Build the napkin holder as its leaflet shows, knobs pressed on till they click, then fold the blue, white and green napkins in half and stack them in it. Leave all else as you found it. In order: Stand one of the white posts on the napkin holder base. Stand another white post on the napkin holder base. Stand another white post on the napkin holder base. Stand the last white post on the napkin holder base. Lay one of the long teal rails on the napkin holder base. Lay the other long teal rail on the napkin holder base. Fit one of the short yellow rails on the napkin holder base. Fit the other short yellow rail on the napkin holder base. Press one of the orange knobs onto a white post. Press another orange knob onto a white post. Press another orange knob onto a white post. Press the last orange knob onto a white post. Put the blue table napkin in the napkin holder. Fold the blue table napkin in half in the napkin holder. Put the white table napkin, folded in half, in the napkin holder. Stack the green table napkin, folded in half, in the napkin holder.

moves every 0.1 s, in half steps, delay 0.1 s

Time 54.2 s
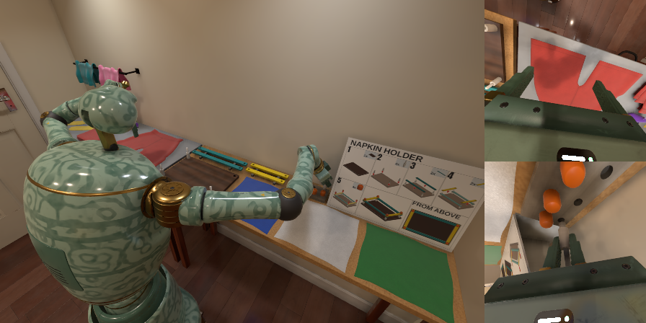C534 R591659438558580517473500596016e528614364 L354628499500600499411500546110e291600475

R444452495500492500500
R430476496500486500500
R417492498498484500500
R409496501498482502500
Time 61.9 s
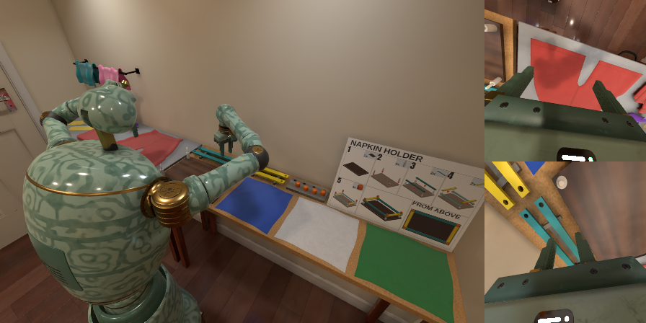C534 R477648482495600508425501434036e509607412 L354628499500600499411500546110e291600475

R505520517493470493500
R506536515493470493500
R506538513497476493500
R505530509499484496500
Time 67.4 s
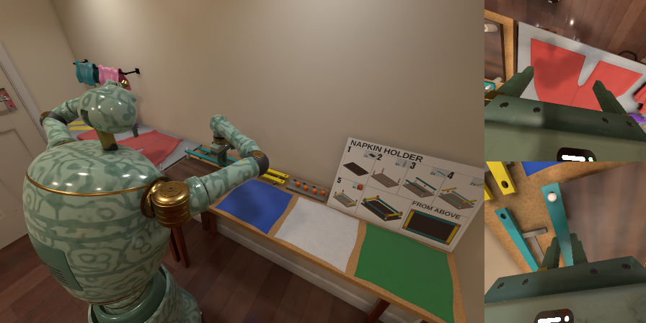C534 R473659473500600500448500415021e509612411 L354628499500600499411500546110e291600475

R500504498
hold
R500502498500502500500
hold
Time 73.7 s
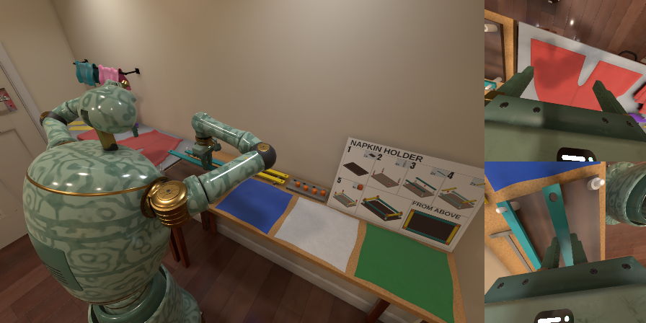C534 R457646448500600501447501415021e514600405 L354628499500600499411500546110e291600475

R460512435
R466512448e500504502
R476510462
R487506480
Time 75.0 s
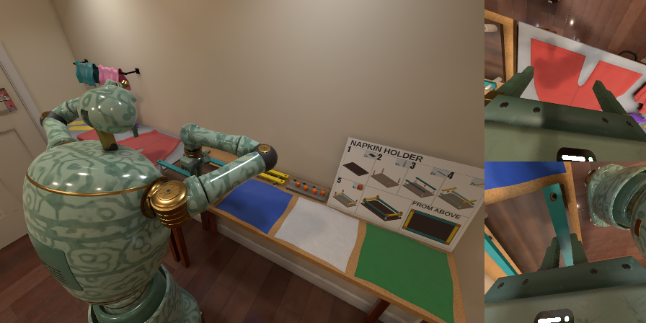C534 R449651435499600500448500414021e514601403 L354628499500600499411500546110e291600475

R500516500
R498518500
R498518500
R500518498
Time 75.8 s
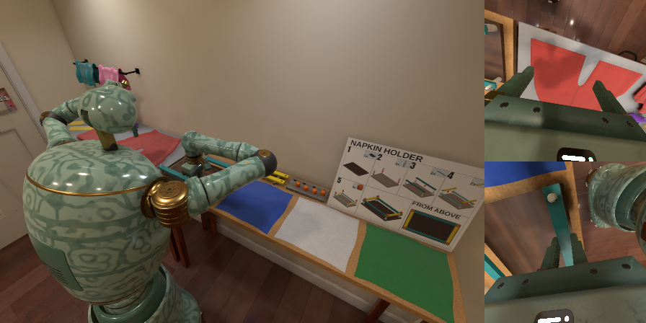C534 R449659434499600500448500414021e515607404 L354628499500600499411500546110e291600475

R500504500
hold
hold
R500502500500500500515
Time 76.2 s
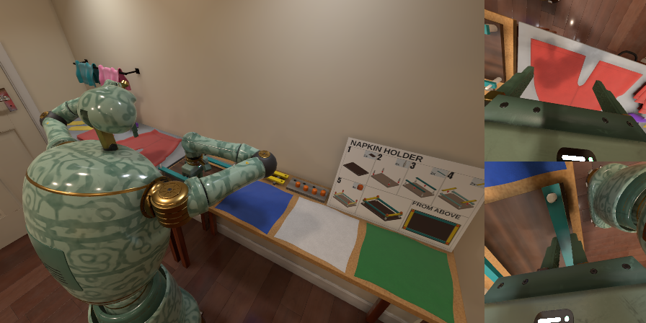C534 R449659434499600500448500414021e515607404 L354628499500600499411500546110e291600475

R500500500
hold
R498494498
R498486498
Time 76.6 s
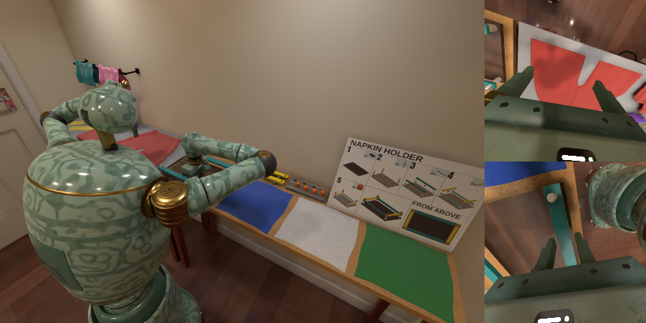C534 R449659434499600500448500414036e515607404 L354628499500600499411500546110e291600475

R500474500
R504462503
R506458503
R504472501
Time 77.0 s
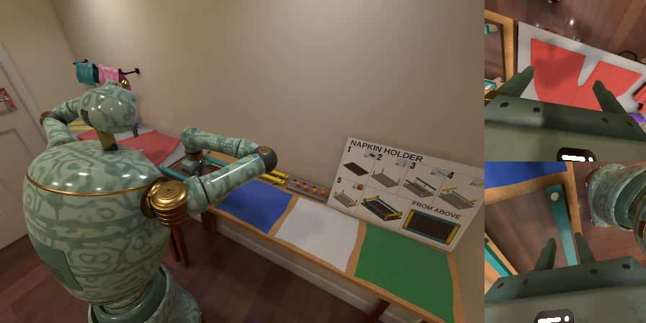C534 R449653435499600500448500415036e515603403 L354628499500600499411500546110e291600475

hold
hold
hold
hold
R520494503
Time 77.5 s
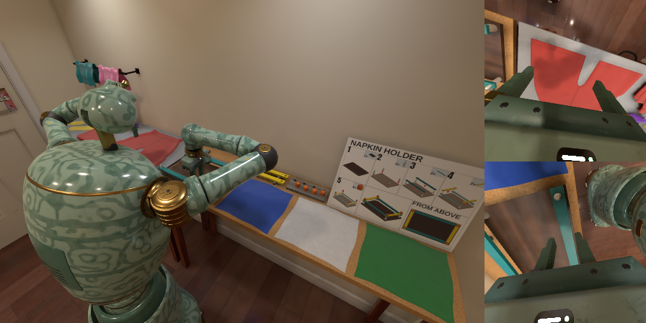C534 R450651435499600500448500414036e515600403 L354628499500600499411500546110e291600475

R543488511e517506472
R566484517e523508459
R583484522500502498500e526508452
R591490525
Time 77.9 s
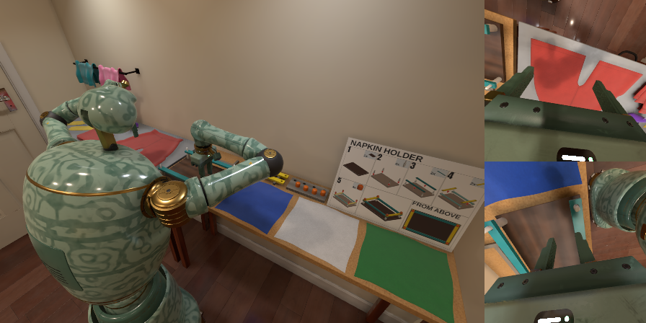C534 R461648438499600500448500415036e518601397 L354628499500600499411500546110e291600475

R593496528
R593500528
R594502530
R594504530
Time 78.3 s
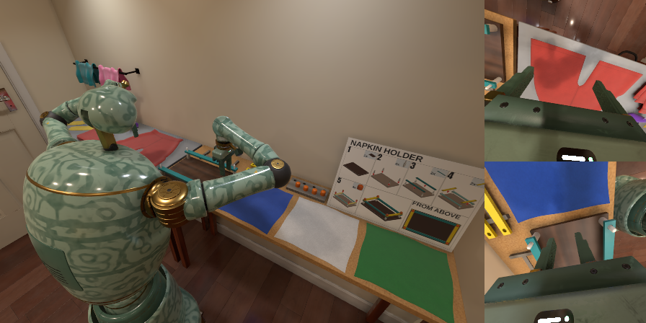C534 R481648444499600500447500415036e523604387 L354628499500600499411500546110e291600475

R594504530
R594504532
R592506532
R588508531
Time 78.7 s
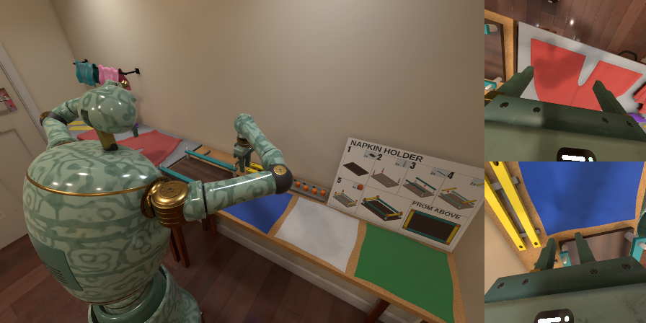C534 R502649451499600500447499415036e524608384 L354628499500600499411500546110e291600475

R586512531
R582522530
R575532527
R559536522
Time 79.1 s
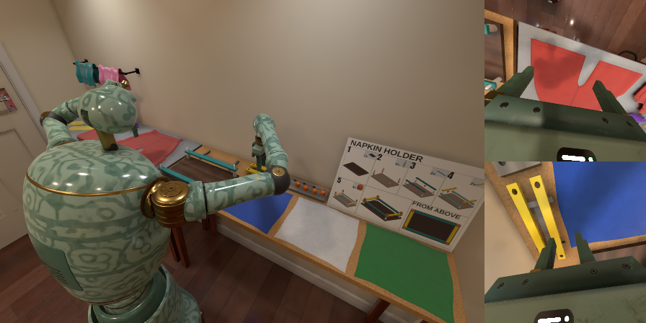C534 R521653458499600499447499415036e523611387 L354628499500600499411500546110e291600475

R540534515
R521520508
hold
hold
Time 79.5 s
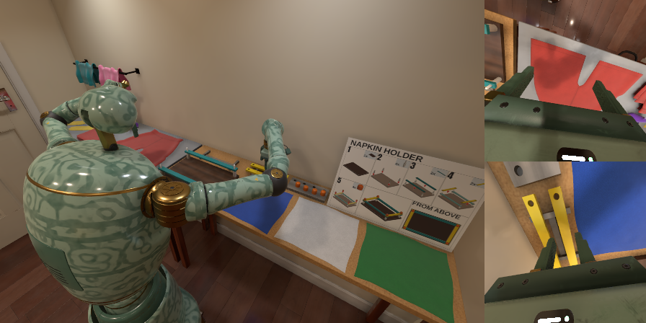C534 R529659461500600500447500415036e522615390 L354628499500600499411500546110e291600475

hold
R500506500
R498514500500500500497
R498522500
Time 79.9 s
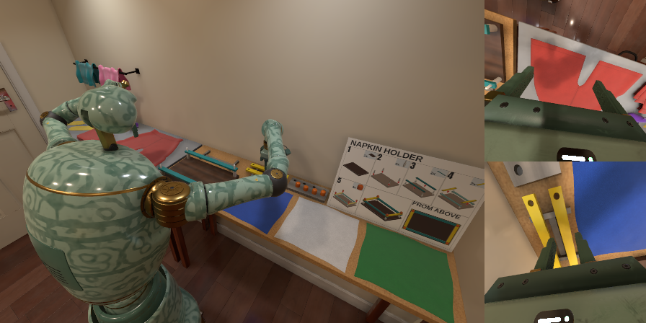C534 R529660461500600500447500415036e522616390 L354628499500600499411500546110e291600475

R498528500
R498532498
R498532498
R498526500
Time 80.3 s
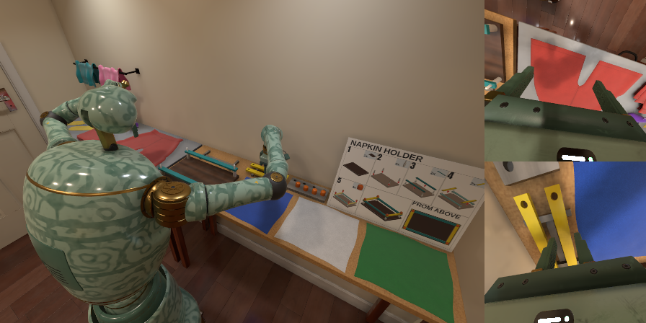C534 R528667461500600500447500415033e522619389 L354628499500600499411500546110e291600475

R498516500
R500508498
hold
hold
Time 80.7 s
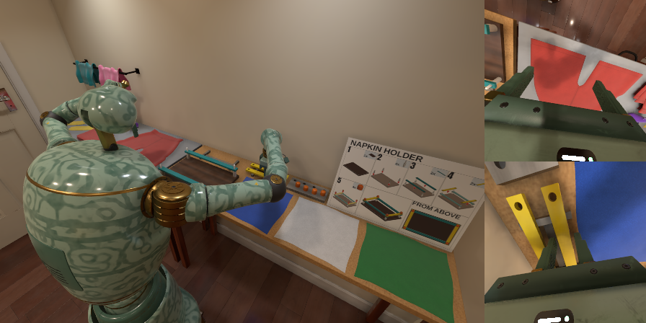C534 R528670461500600500447500415033e522621389 L354628499500600499411500546110e291600475

R500498500500500500467
hold
hold
hold
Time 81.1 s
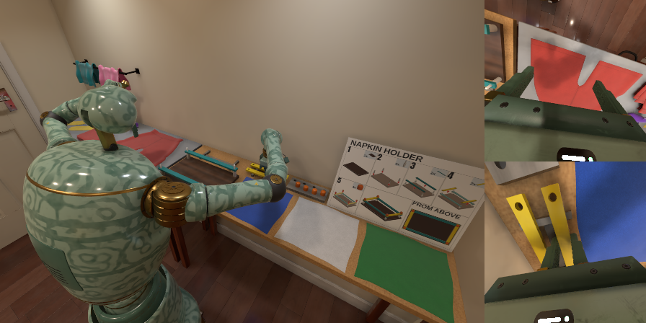C534 R528670461500600500447500415020e521621389 L354628499500600499411500546110e291600475

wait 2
R498478498
R497454495
R489434490500504500500
R476422484500510500500
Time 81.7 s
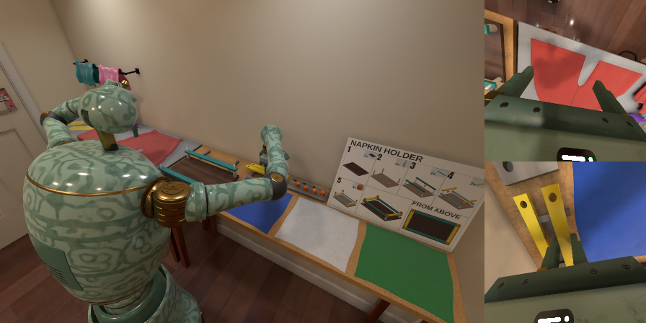C534 R528664460500600500447500415020e522619389 L354628499500600499411500546110e291600475

R455424478500518500500
R433434475498522502500
R426456480498526502500
R425478489500530502500
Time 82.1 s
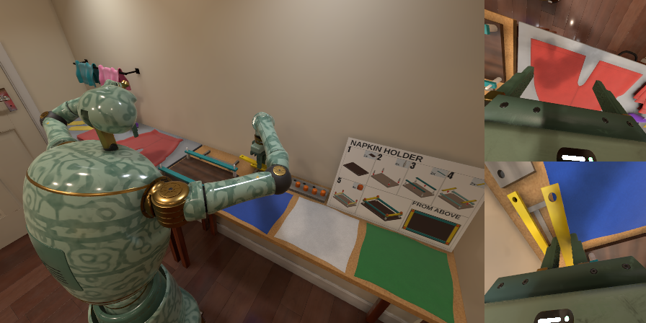C534 R517648456501600500435501424020e524609386 L354628499500600499411500546110e291600475

R424490495500534502500
R421492499500534502500
R418492505500534502500
R415492508500534502500e484482536
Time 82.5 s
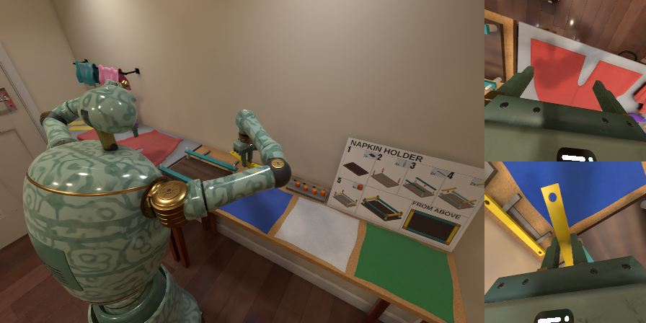C534 R500646455501600501418501442020e523604387 L354628499500600499411500546110e291600475

R413494510500534502500
R411496511500534502500
R410496515500534502500
R410496517500534502500
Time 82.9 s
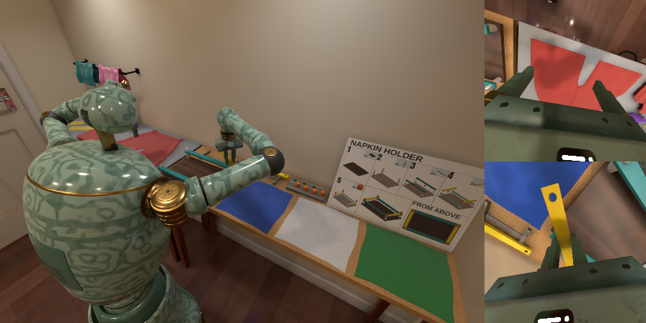C534 R483645457500600500407500463020e519599395 L354628499500600499411500546110e291600475

R410496519500534500500
R410496519502534500500
R412498520502534502500
R414498520500534502500
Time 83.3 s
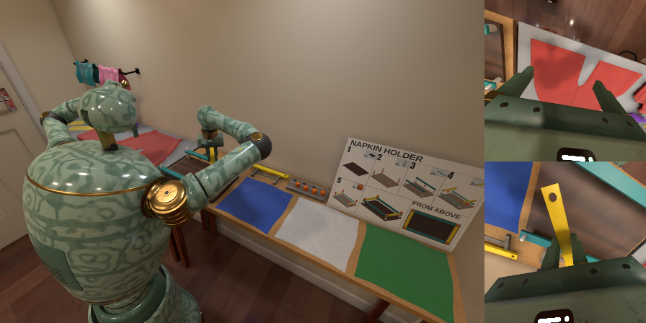C534 R460645462501600500400501492020e510592407 L354628499500600499411500546110e291600475

R411498522500532502500e445486552
R411500522502532500500
R411504522502532500500
R409504521502530502500
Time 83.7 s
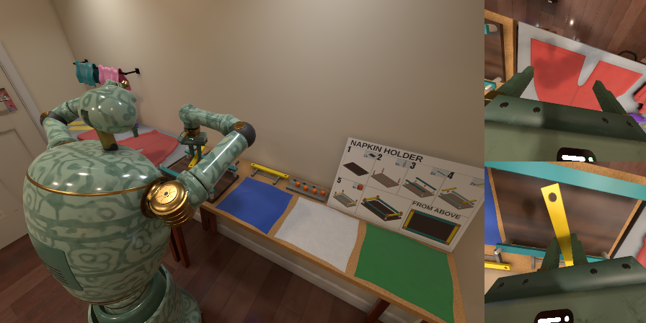C534 R441645467501600499402501518020e497588419 L354628499500600499411500546110e291600475

R409506525502530502500
R412508532502532500500
R417510537502530500500
R422510540502526502500
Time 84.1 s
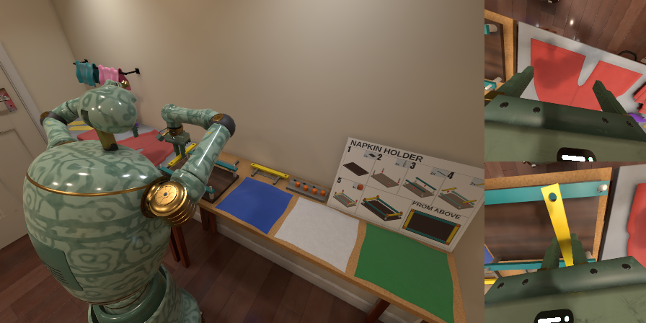C534 R421647474501600499409501541020e479584428 L354628499500600499411500546110e291600475

R437510534502518502500
R455510525502512502500
R477504514
R495500505502502500500
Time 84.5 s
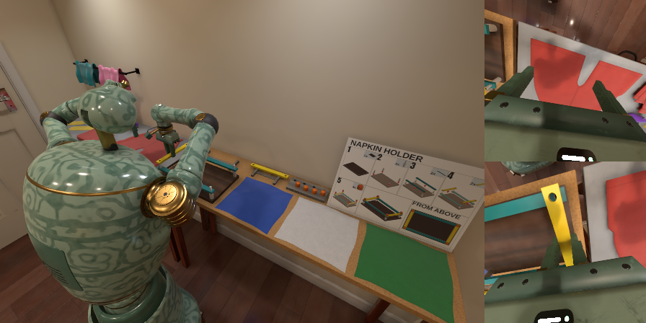C534 R409649480500600499415500552020e464586434 L354628499500600499411500546110e291600475

hold
R500498498
hold
R500504498
R501510496
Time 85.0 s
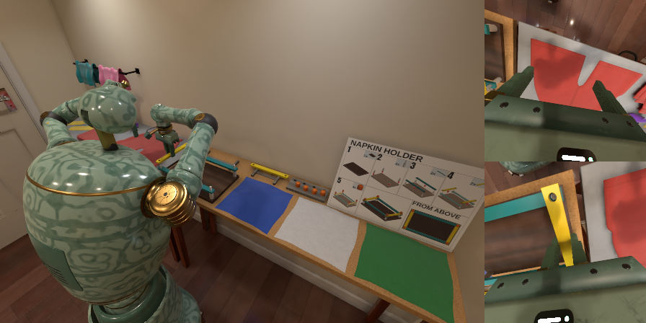C534 R409649481500600500415500553020e463586434 L354628499500600499411500546110e291600475

R501510496
R500510498
R500510500
R500512500
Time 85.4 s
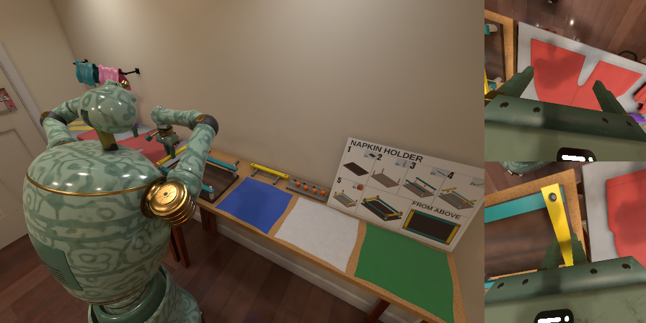C534 R409652480500600500415500553020e464588434 L354628499500600499411500546110e291600475

R500514498
R500514498
R500512500
R500512500
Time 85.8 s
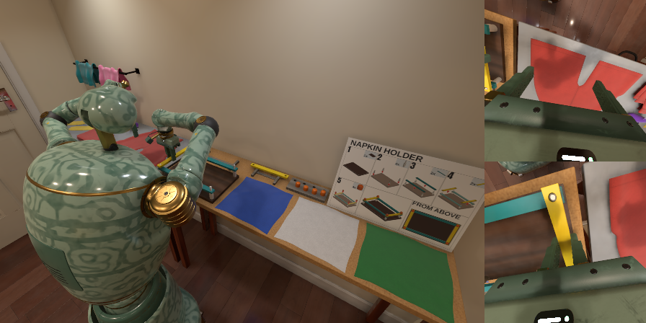C534 R409655480500600500415500553020e464589435 L354628499500600499411500546110e291600475

R500510498
R500506498
R500502500
hold
hold
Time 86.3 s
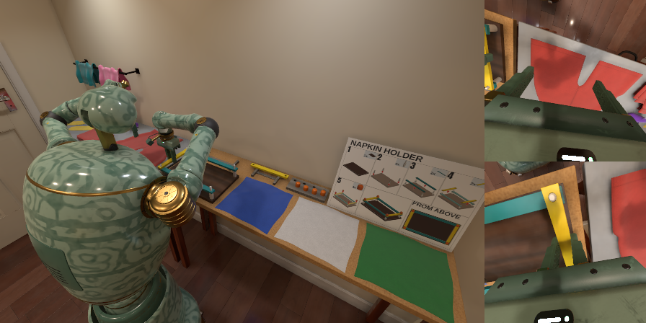C534 R409657480500600500415500553020e464591435 L354628499500600499411500546110e291600475

R500500500500500500519
R500498498
hold
R498496500
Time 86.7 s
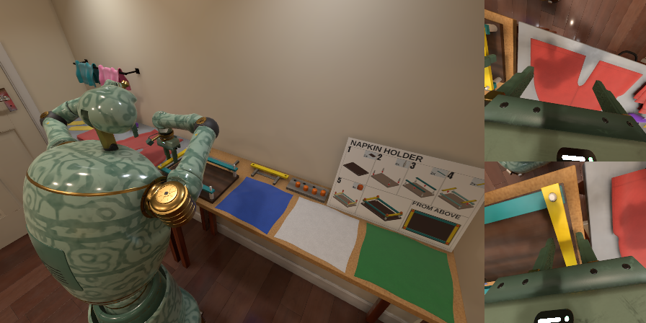C534 R409657480500600500415500553039e464591435 L354628499500600499411500546110e291600475

R498486500
R500472498
R505462497
R505460495
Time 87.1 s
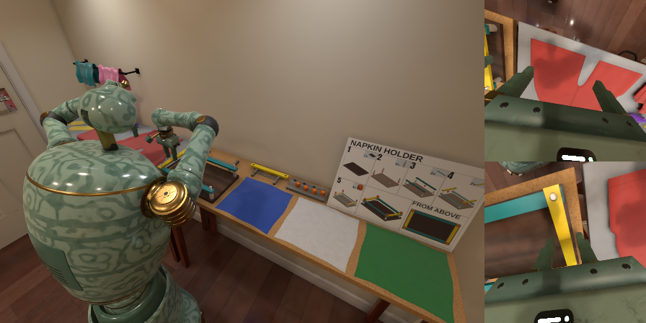C534 R409653480500600500415500553039e464589434 L354628499500600499411500546110e291600475

R503474494
R502490498
hold
hold
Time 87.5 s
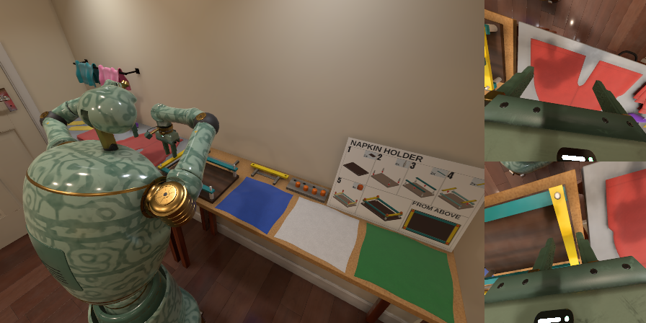C534 R410649480500600500415500553039e465586433 L354628499500600499411500546110e291600475

R518496491500494500500
R539492482500486500503
R565490476500480500500
R580488473500476500504
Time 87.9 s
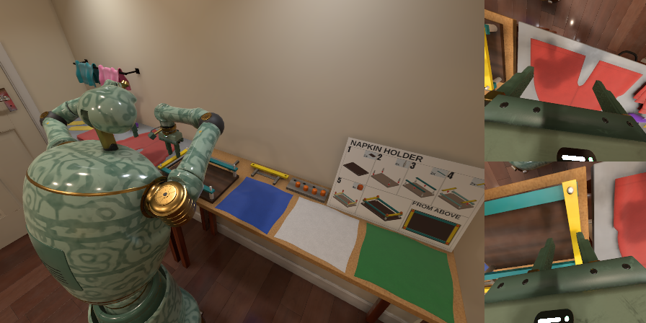C534 R416648477500600500411500546042e469585432 L354628499500600499411500546110e291600475

R586490472500472500500
R586492474498472500500
R585496476498470498500
R583498479498468498500e567522463
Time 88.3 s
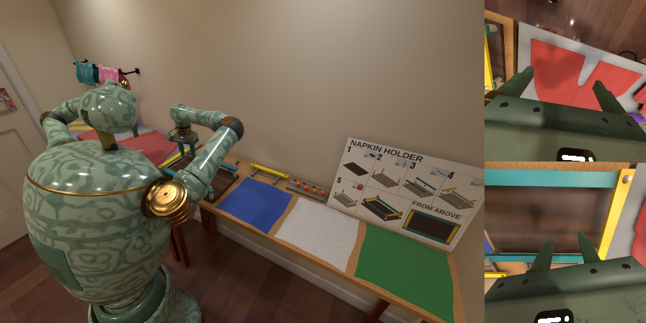C534 R434646472500600500404499527045e487586425 L354628499500600499411500546110e291600475

R582498481498466500500
R582500483498466500503
R580500485500466498500
R579500487500466498500
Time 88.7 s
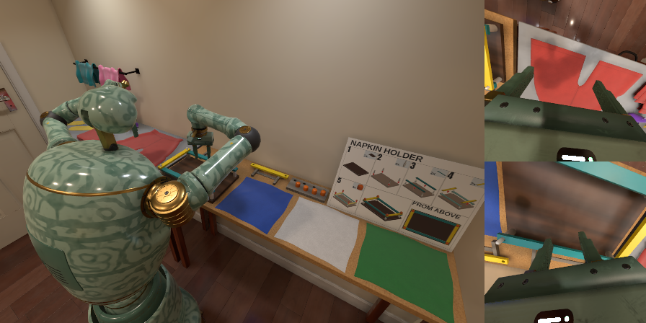C534 R453646468500600500400500502048e501591416 L354628499500600499411500546110e291600475

R579500489498466500500
R581500491498466500500
R578500493500468498500
R578500493500468498500
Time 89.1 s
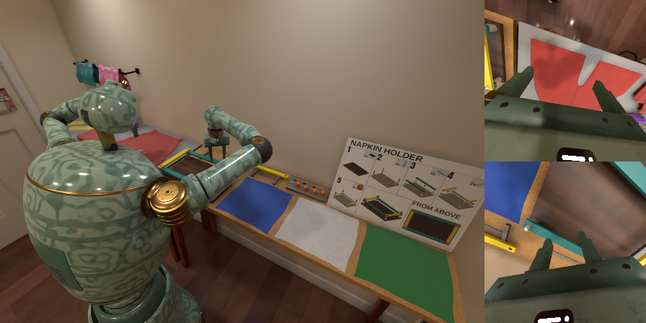C534 R470646466499600500403499475048e511596408 L354628499500600499411500546110e291600475

R578500495500466498500
R578502495500466498503
R580502497500466500500
R580500497500466500500
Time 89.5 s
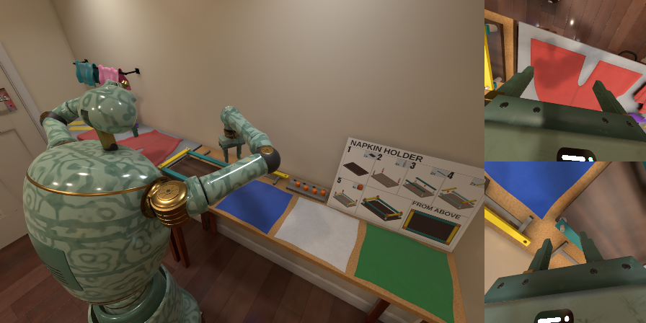C534 R488647465500600500413500451051e516601400 L354628499500600499411500546110e291600475

R578502497500468498500e513526480
R579502499500468498500e508526487
R581504501500470498500
R585508500500472498500
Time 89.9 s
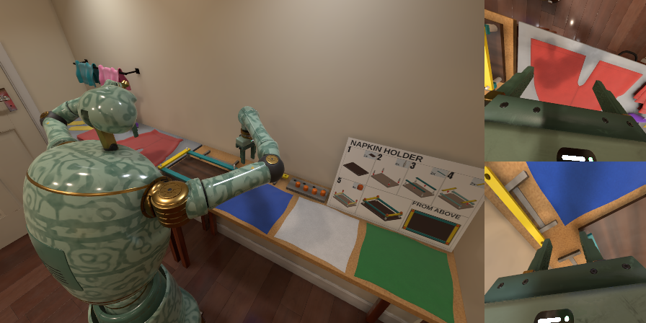C534 R506647465499600500428499431051e519606396 L354628499500600499411500546110e291600475

R589520503500474498500
R590532507502478498500
R579542511502480498500
R563548513500482498500
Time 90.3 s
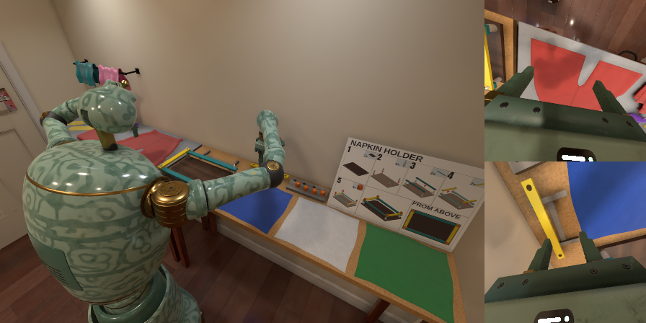C534 R523651466499600500441499419051e520612395 L354628499500600499411500546110e291600475

R538550513500490498500
R518544511
R507524507
R500508502
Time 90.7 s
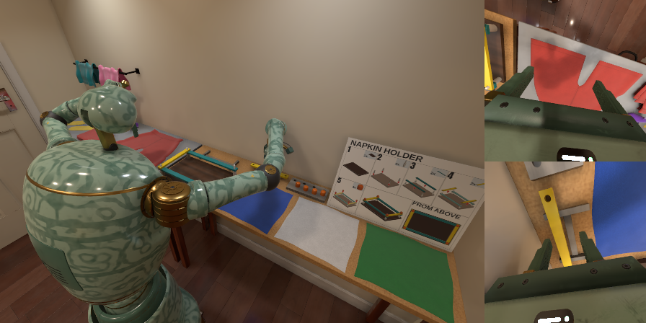C534 R533663468499600499448499415051e517618399 L354628499500600499411500546110e291600475

hold
hold
R500510500
R500524500
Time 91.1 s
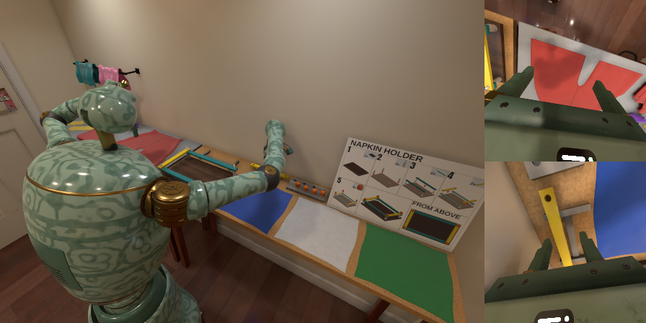C534 R533664468500600500448500415051e517618399 L354628499500600499411500546110e291600475

R500530500
R498528500
R498516500
hold
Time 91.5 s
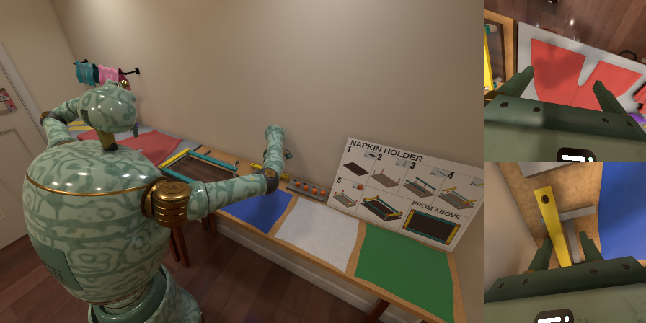C534 R533670468500600500448500415051e517622398 L354628499500600499411500546110e291600475

hold
R500498500500500500489
hold
hold
